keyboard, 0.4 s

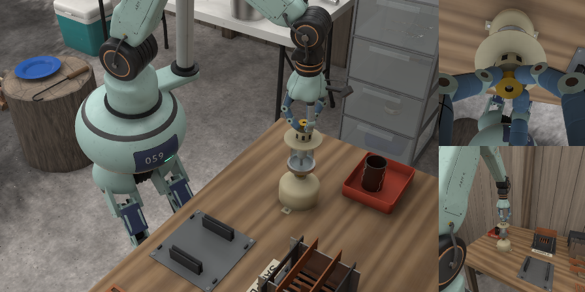R 173 738 987, 1 100 1, -83 1 -56, 19, tips 0 -19 145, 14 4 143, -8 16 143. Base. Camera 989, -3 63 78, 100 4 0

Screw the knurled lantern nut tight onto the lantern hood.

> e3 x15 thumb 0 1 0 index 0 1 0
